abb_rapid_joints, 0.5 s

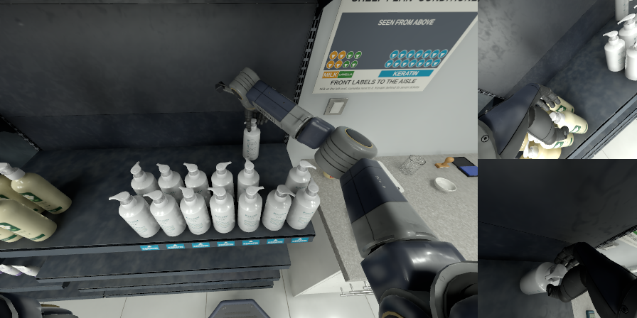R joints 4 86 -70 45 39 -86 67, 701 -88 175, 0 0 -100, 86 -50 -1, 45, tips 15 17 124, 21 77 126, 4 77 125, -12 77 121, -28 78 109. L joints 102 89 -63 72 105 -87 -39, 350 592 258, 0 -1 -100, -98 20 0, 49, tips 15 -15 124, 21 -79 126, 4 -79 125, -13 -79 121, -28 -81 110. Torso joints 833. Base. Camera 115 -2 594, 69 -4 -72, -5 -100 0
T_ROB_R: MoveAbsJ [3.6,85.5,-70.2,45.2,38.6,-86.5,67.4], vmax, fine, tool0;
T_ROB_R: g_MoveTo 44.8;
T_ROB_R: Set_thumb [14.8,17.0,124.3];
T_ROB_R: Set_index [21.0,76.8,125.5];
T_ROB_R: Set_middle [3.7,76.8,125.1];
T_ROB_R: Set_ring [-12.3,76.5,121.3];
T_ROB_R: Set_little [-27.6,78.5,109.4];
T_ROB_L: MoveAbsJ [102.3,88.8,-63.4,72.2,105.1,-86.8,-39.2], vmax, fine, tool0;
T_ROB_L: g_MoveTo 49.0;
T_ROB_L: Set_thumb [14.9,-14.7,123.8];
T_ROB_L: Set_index [20.6,-78.7,125.7];
T_ROB_L: Set_middle [3.8,-78.9,124.8];
T_ROB_L: Set_ring [-12.8,-78.9,121.3];
T_ROB_L: Set_little [-28.0,-80.9,109.6];
Set_torso [832.6];
Set_base [0.0,0.0,0.0];

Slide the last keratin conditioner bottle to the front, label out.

T_ROB_R: MoveAbsJ [3.6,84.8,-70.4,45.4,38.1,-85.9,67.7], vmax, fine, tool0;
T_ROB_R: g_MoveTo 12.0;
T_ROB_R: Set_thumb [17.7,48.4,116.3];
T_ROB_R: Set_index [20.3,56.1,121.3];
T_ROB_R: Set_middle [4.5,63.6,123.1];
T_ROB_R: Set_ring [-12.3,63.1,121.4];
T_ROB_R: Set_little [-27.3,65.5,109.4];
T_ROB_L: MoveAbsJ [102.3,88.8,-63.4,72.1,105.1,-86.8,-39.3], vmax, fine, tool0;
T_ROB_L: g_MoveTo 49.2;
T_ROB_L: Set_thumb [15.0,-14.8,123.8];
T_ROB_L: Set_index [20.4,-78.6,124.9];
T_ROB_L: Set_middle [3.9,-78.9,124.8];
T_ROB_L: Set_ring [-12.9,-78.3,121.6];
T_ROB_L: Set_little [-27.9,-80.2,109.5];
Set_base [0.1,0.0,0.0];
